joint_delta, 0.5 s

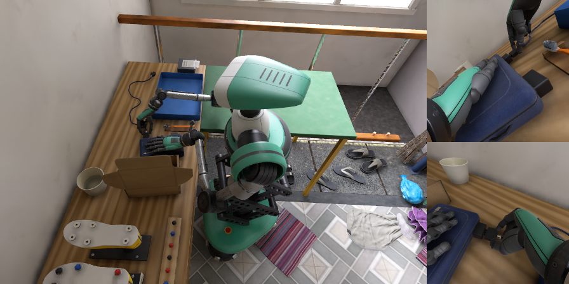R joints 16 37 0 103 63 -67 13, 524 -247 26, -5 51 -86, 100 9 0, 12, tips 15 29 125, 15 68 125, 7 43 74, -10 41 66, -21 39 60. L joints 41 5 -79 103 -25 -90 75, 421 -135 -1, 38 -4 -93, -92 6 -38, 30, tips 55 -104 74, 27 -143 97, 4 -154 101, -18 -145 97, -40 -122 85. Torso joints 220. Base. Camera 282 667 1094, -9 -61 -79, -99 10 3

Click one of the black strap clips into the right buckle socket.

R504500498495501499498488t501511497i501491498m500500498r500500497l500500498 L492496520482558505483485t500500500i500510510m499525521r501516514l500501501 T499 B500500500
